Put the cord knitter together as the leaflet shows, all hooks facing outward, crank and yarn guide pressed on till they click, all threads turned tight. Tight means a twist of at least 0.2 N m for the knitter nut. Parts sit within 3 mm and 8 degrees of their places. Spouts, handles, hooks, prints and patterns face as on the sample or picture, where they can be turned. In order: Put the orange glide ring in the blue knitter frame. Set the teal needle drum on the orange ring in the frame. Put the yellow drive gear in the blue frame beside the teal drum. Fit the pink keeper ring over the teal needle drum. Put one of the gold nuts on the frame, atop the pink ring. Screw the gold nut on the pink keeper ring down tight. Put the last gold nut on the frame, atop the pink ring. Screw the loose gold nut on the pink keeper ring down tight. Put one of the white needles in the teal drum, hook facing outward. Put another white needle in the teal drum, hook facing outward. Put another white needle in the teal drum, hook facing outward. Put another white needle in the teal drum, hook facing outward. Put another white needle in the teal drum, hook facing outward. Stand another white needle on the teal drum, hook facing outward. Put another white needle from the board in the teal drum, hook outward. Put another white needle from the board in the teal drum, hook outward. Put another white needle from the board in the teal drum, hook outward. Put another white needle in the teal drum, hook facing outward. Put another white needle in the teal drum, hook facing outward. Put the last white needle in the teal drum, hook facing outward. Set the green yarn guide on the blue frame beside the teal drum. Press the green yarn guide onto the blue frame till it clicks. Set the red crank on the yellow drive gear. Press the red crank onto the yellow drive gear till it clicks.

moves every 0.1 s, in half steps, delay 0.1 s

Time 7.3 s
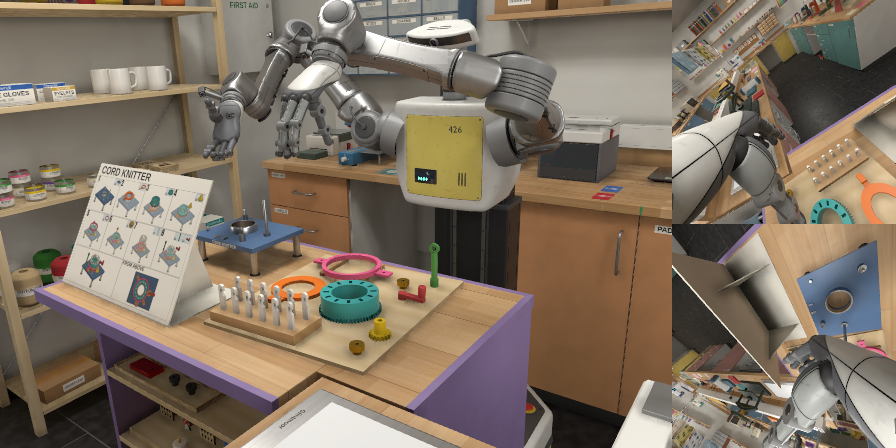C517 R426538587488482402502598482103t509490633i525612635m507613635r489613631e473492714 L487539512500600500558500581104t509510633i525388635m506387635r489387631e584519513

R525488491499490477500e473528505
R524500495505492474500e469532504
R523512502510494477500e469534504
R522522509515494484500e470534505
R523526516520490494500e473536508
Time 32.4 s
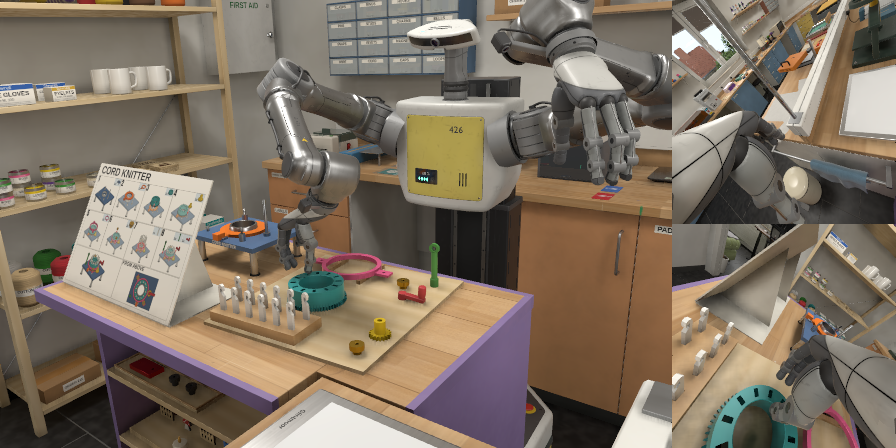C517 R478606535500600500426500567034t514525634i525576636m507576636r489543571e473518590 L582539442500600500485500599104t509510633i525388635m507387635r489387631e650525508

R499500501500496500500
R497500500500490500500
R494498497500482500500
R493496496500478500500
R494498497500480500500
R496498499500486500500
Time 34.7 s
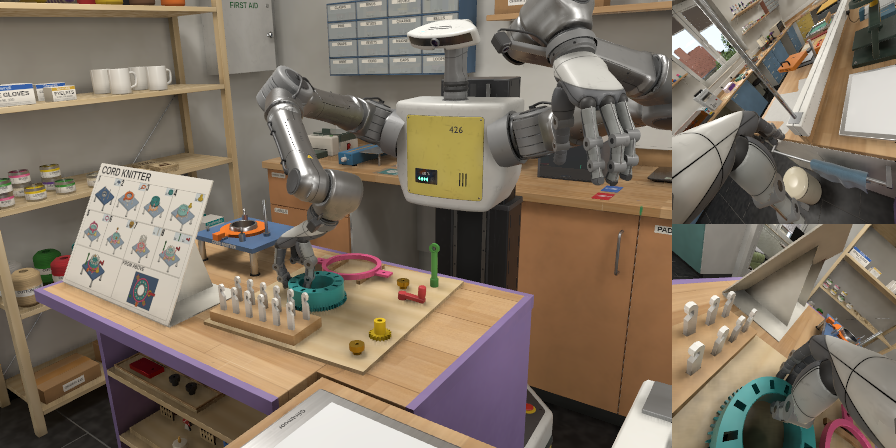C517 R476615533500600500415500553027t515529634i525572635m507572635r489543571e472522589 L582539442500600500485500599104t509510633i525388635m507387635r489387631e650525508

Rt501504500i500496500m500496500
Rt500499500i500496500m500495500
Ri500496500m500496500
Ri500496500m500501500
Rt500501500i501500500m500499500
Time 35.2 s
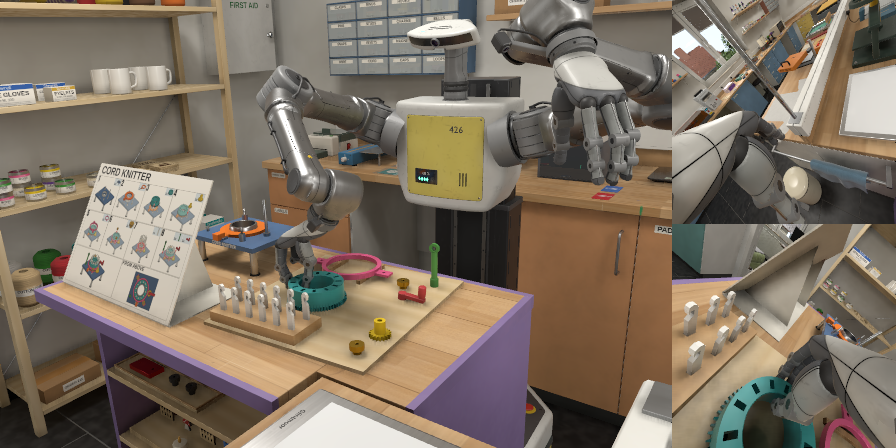C517 R476615533500600500415500553019t515530634i525565635m507566635r489543571e472522589 L582539442500600500485500599104t509510633i525388635m506387635r489387631e650525508

Rt501512497i499496498m500494498r500500499
Rt502521494i498492497m500490496r500500497
Rt501518494
Rt502520494i499491497m499490496r500500497
Rt502523492i498489496m499489495r500500497
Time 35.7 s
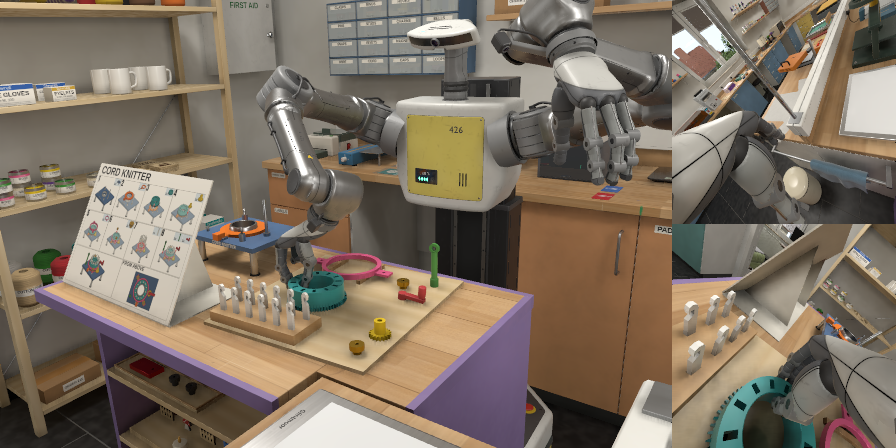C517 R476615533500600500415500553015t516533634i525564635m507565635r489543569e472522589 L582539442500600500485500599104t509510633i525388635m506387635r489387631e650525508

Rt502523492m499488495r500500497
Rt502525491i498488495m500487494r500500497
Rt502525491i498487495r500501497
Rt502526490r500501497
Rt502527490m499487494r500501497
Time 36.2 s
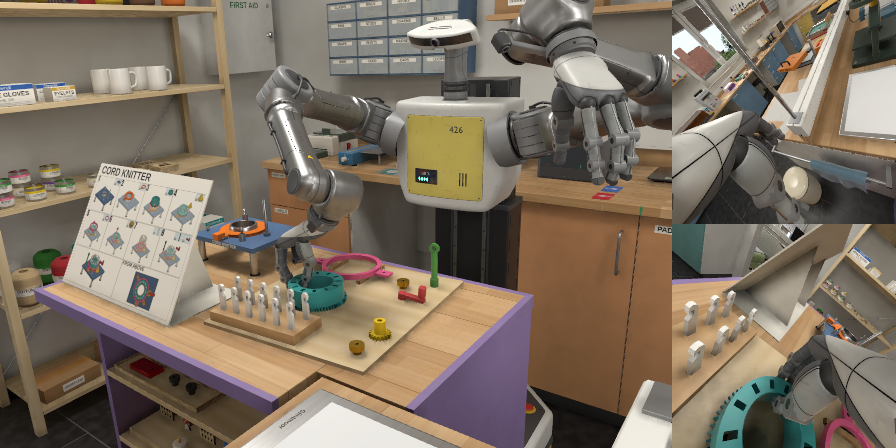C517 R476615533500600500415500553014t516533634i525564635m507565635r489544564e472522589 L582539442500600500485500599104t509510633i525388635m507387635r489387631e650525508

Rt502527490m499486494r500501498
Rt502528489i498486495
Rt502529489m499486493r500502499
R497498503t502529489m499485493
Rt502530488
R500494503t502531487i497485494
R500482503t502532487
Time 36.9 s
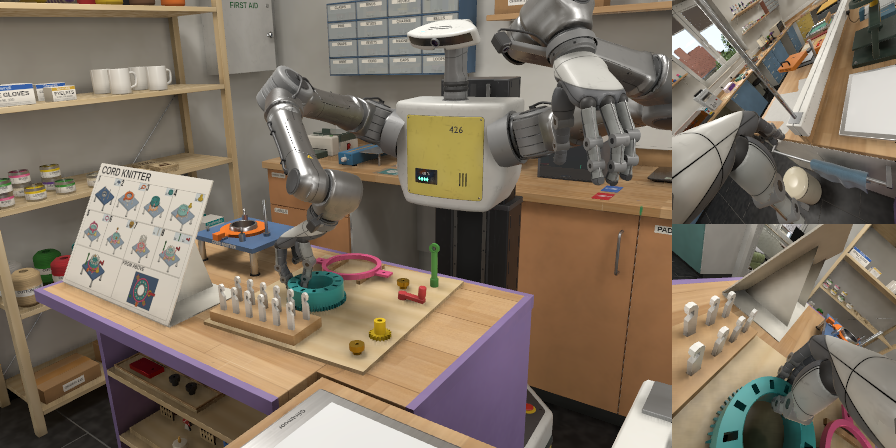C517 R476615533500600500415500553014t516534634i526564635m506564635r489547560e472522589 L582539442500600500485500599104t509510633i525388635m507387635r489387631e650525508

R499464504t502532487m499484492
R496434510t502533486
R489406520499500499500t502534486
R476390541499502499500t502534486i498485494e481430553
R462386565499504499500t502534486e470426573
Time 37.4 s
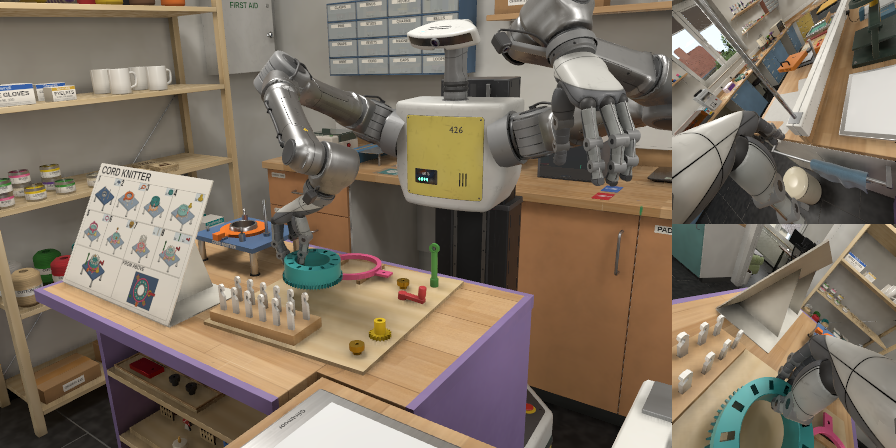C517 R474599535500600500415500553014t516533634i525563635m505564635r489547560e471514593 L582539442500600500485500599104t509510633i525388635m506387635r489387631e650525508

R446388589500504497500t502534486e457428597
R434398607500504497500t502534485
R427422618500506497500t502534485
R425448619500508497500t502534485
R425472619500508497500t502534485e452488619
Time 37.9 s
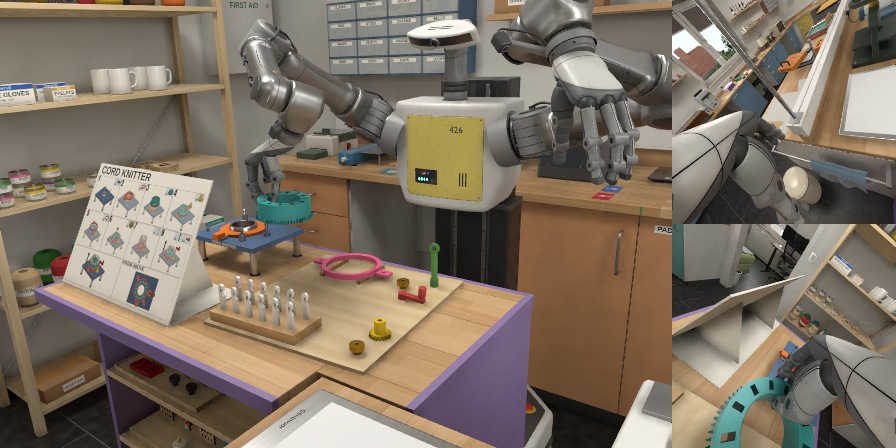C517 R458574561501600498418502557014t516533634i526563635m505564635r489547560e459495622 L582538442500600500485500599104t509510633i525388635m506387635r489387631e650525508

R424490620503506497500t502534486e457500618
R424498620503506497500t502534486e461510619
R424500620500506497500t501534485e467518622
R428498616500506497500t501534485e475522618
R436500607501506499500t501534485
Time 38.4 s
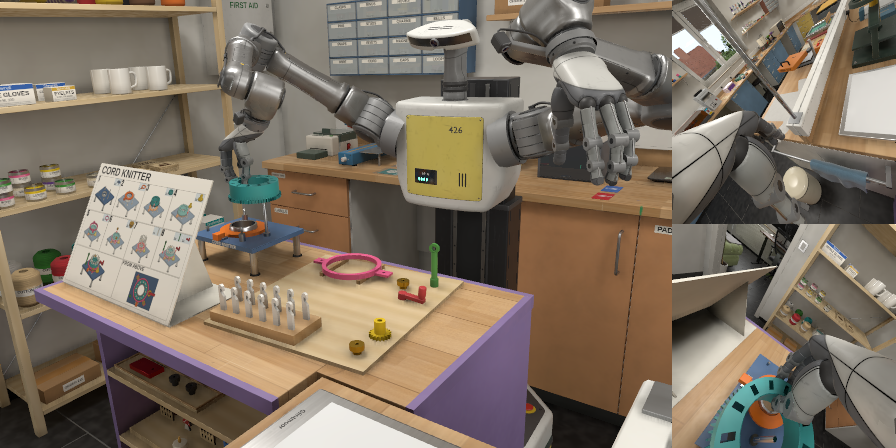C517 R438572592504600497421505561014t516533634i526563635m505564635r489547560e448495656 L582539442500600500485500599104t509510633i525388635m506387635r489387631e650525508

R450506584501506499500t501534485
R463516561t501534486
R479536535t501534486
R491556516t501534486
R499568504t501534485e489514476
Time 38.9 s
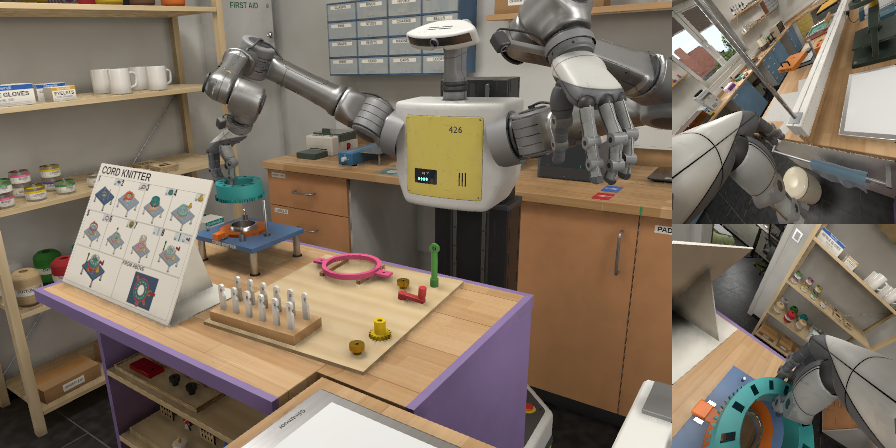C517 R428578609505600498423505563014t516533634i526563635m505564635r489547560e444502677 L582538442500600500485500599104t509510633i525388635m506387635r489387631e650525508

R501568501t501534485e489512474
R503550503t501534485
R502528504t501534485
R503510503t501534485
R501504501t500534485
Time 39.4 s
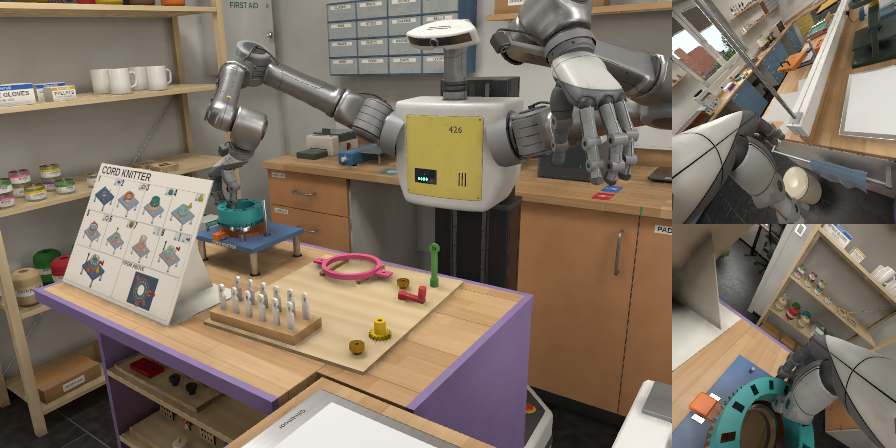C517 R427592609505600498423505563014t516533634i526563635m505564635r489547560e442505673 L582539442500600500485500599104t509510633i525388635m506387635r489387631e650525508

Rt500534485
Rt500534485
Rt500534485
Rt500534485
Rt500534485
Rt500534485
R504496501t500534485
Rt500534485
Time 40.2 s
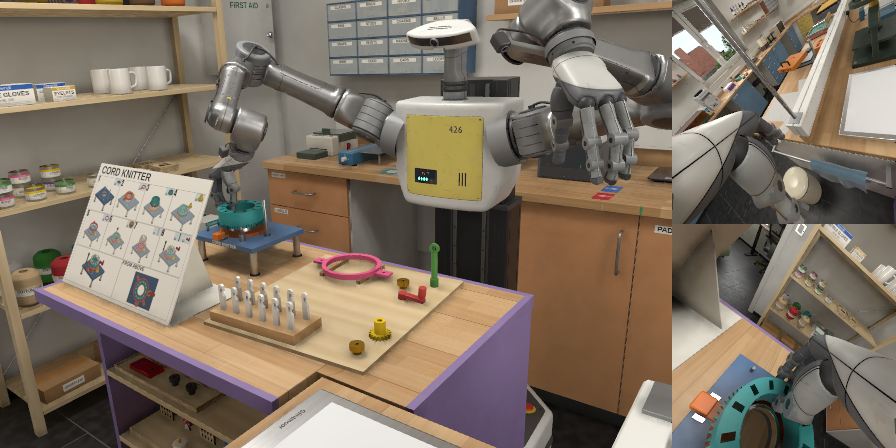C517 R427593609505600498423505563014t516533634i526563635m505564635r489547560e441506672 L582539442500600500485500599104t509510633i525388635m507387635r489387631e650525508

Rt500534485
Rt500534485
Rt500534485
Rt500534485
R501498501497500500500t499534485
R501500501496498499500t499534485
R501504501496496499500t499534485
R501512501t499534485
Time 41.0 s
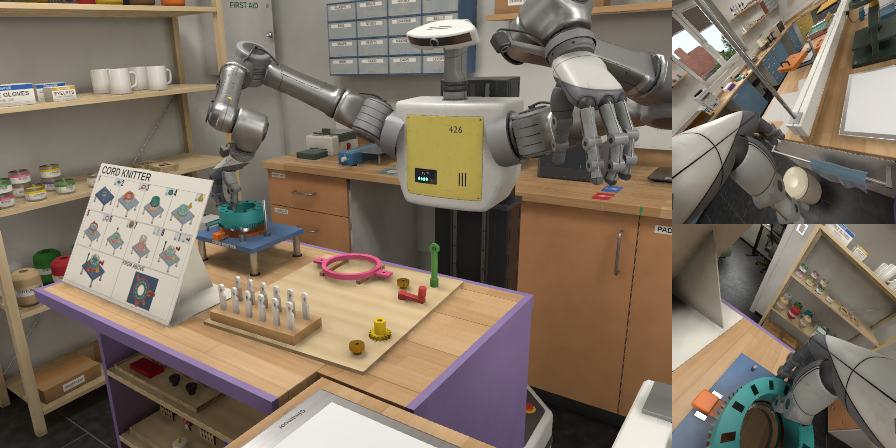C517 R428593609505600496422506563014t516533634i526563635m505564635r489547560e441506673 L582539442500600500485500599104t509510633i525388635m506387635r489387631e650525508

R501516501t499534485
R501514501t499534485
R501508501t499534485
Rt499534485
Rt499534485
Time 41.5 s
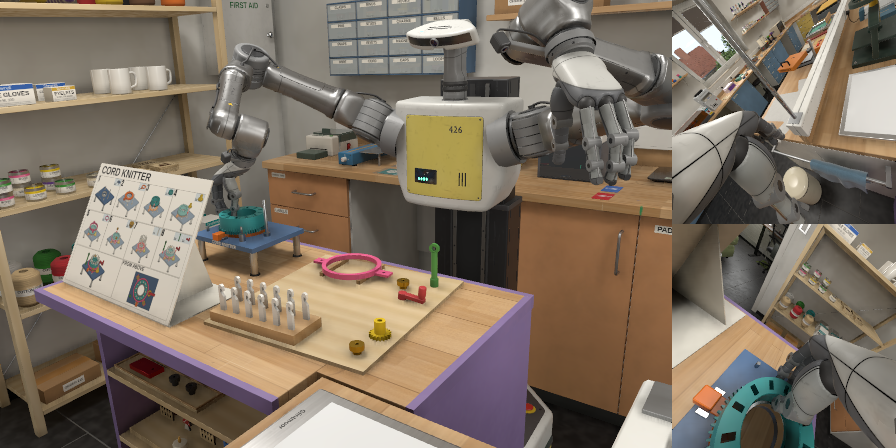C517 R428597609505600496422506562014t516533634i526563635m505564635r489547560e441507672 L582539442500600500485500599104t509510633i525388635m506387635r489387631e650525508

Rt499534485
Rt499534485m501485493
R500500503t499518494i498492497m500492497
Rt500501500i499500500m499500500
Rt500499500i500501500m499500500
Rm499501500
